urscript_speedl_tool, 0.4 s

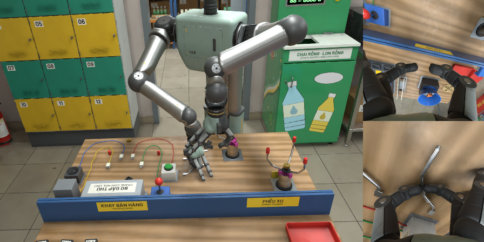R 13 995 1225, 1 100 -1, 54 -2 -84, 2, tips 0 -12 128, 23 97 134, 0 7 130, -23 98 133. L 89 696 968, 0 100 1, 99 0 15, 19, tips 0 19 129, 23 -103 129, 0 -18 130, -23 -102 130. Base. Camera 996, -3 51 86, 100 5 0

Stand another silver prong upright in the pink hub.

speedl(in_tool([0.000, 0.001, -0.009, -0.01, 0.00, 0.00]), a=5) # right
rq_move(255) # right
set_thumb([0.000, 0.000, 0.000]) # right
set_index([0.000, -0.004, 0.001]) # right
set_middle([0.000, -0.002, 0.000]) # right
set_ring([0.000, 0.009, -0.007]) # right
speedl(in_tool([0.000, 0.000, 0.000, 0.00, 0.00, 0.00]), a=5) # left
rq_move(216) # left
set_thumb([0.000, 0.000, 0.000]) # left
set_index([0.000, 0.000, 0.000]) # left
set_middle([0.000, 0.000, 0.000]) # left
set_ring([0.000, 0.000, 0.000]) # left
set_base([0.000, 0.000, 0.000])
